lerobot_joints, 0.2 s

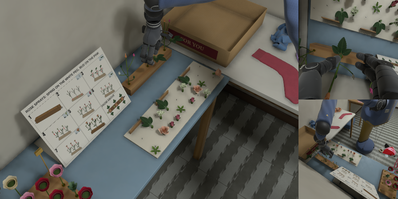R joints 13 118 -49 80 -59 31 31, 348 -1049 163, 1 -3 -100, 72 69 -1, 44, tips 0 -34 177, 15 32 178, -15 32 178. Torso joints 623. Base. Camera 730 -60 1183, -22 -58 -78, -94 35 0
{"j1.pos": 12.5, "j2.pos": 118.3, "j3.pos": -48.5, "j4.pos": 80.1, "j5.pos": -59.2, "j6.pos": 31.1, "j7.pos": 30.7, "grip.pos": 29, "thumb_x.pos": 0.0, "thumb_y.pos": -33.7, "thumb_z.pos": 176.9, "index_x.pos": 15.2, "index_y.pos": 32.4, "index_z.pos": 178.3, "middle_x.pos": -15.2, "middle_y.pos": 32.3, "middle_z.pos": 177.8, "t1.pos": 623.4, "forward.pos": 0.0, "left.pos": 0.0, "turn_left.pos": 0.0}

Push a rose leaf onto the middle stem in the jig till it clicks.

{"j1.pos": 12.5, "j2.pos": 118.2, "j3.pos": -48.1, "j4.pos": 80.5, "j5.pos": -59.3, "j6.pos": 30.9, "j7.pos": 31.1, "grip.pos": 29, "thumb_x.pos": 0.0, "thumb_y.pos": -33.8, "thumb_z.pos": 176.9, "index_x.pos": 15.2, "index_y.pos": 32.5, "index_z.pos": 178.2, "middle_x.pos": -15.2, "middle_y.pos": 31.9, "middle_z.pos": 177.8, "t1.pos": 623.4, "forward.pos": 0.0, "left.pos": -0.1, "turn_left.pos": 0.0}
